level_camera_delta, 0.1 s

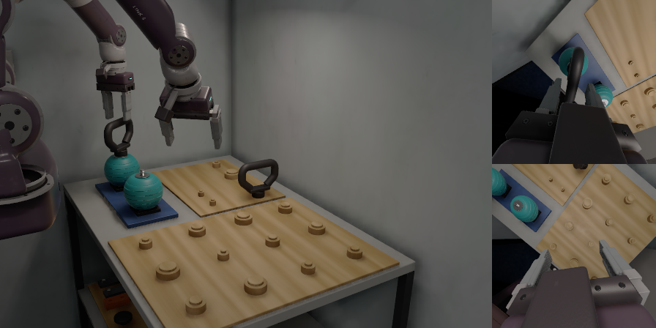R -108 297 993, 7 91 41, 98 0 -17, 94. L -365 342 1377, 1 100 0, 95 -1 -32, 48. Base. Camera 579, 0 33 94, 100 -1 0

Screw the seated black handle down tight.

R500500500 L500520500 B500500500
